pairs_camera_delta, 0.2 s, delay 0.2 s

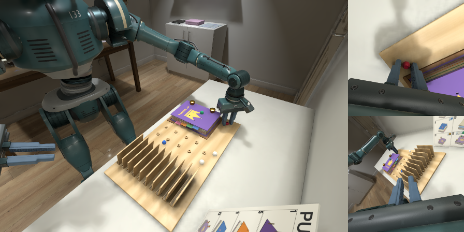R -278 81 364, 83 6 55, 22 87 -43, 12. L 241 27 740, 1 77 64, -98 12 -13, 24. Base. Camera 522, -2 -77 -63

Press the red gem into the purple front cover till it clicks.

L: position x=+0 y=-1 z=-1 rotation rx=+0.0 ry=-0.1 rz=-0.1 grip=-24 | base forward=+0 left=+0 turn_left=+0.0
